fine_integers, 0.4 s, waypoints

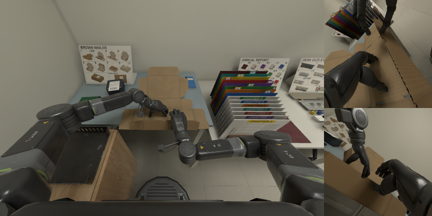R 426 -57 84, 70 9 -70, 70 9 71, 29, tips 17 27 123, 21 72 125, 4 72 125, -13 73 122, -28 75 109. L 503 30 15, 12 0 -99, -9 100 -1, 94, tips 14 6 125, 21 -101 126, 2 -104 125, -13 -104 122, -28 -102 103. Base. Head 0 49. Camera 69 0 586, 66 0 -75, 0 -100 0
42563,-5746,8374,16584,18823,7859,2943,1711,2723,12314,2118,7169,12491,377,7162,12497,-1268,7314,12188,-2763,7502,10939,50277,2958,1520,-1397,30166,-26,9356,1402,583,12483,2071,-10126,12566,214,-10419,12482,-1303,-10432,12188,-2797,-10243,10336,0,0,0,12,8508

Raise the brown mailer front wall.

37731,-8453,7739,15920,18035,8761,3531,1450,2095,12466,2115,7185,12494,377,7097,12480,-1271,7378,12187,-2756,7565,10937,49985,3156,472,-1306,30301,251,9333,1501,669,12455,2073,-10191,12579,416,-10297,12577,-1299,-10442,12186,-2793,-10200,10369,-5,-13,2,18,8504
